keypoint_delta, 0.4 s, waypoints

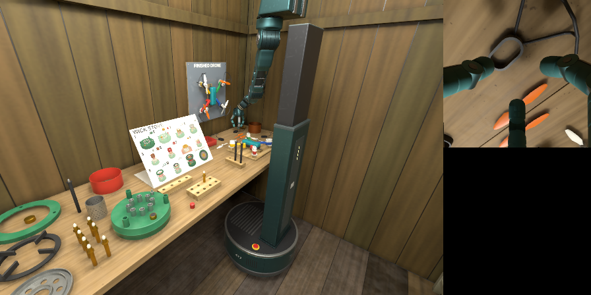R 145 512 1632, -1 100 1, 89 2 -45, 51, tips 0 -34 152, 29 17 153, -29 17 153. Base. Camera 1352, 0 40 92, 100 -1 0

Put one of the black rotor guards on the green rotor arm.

R487505505510501515498499481i500500500m500501500 B500500500
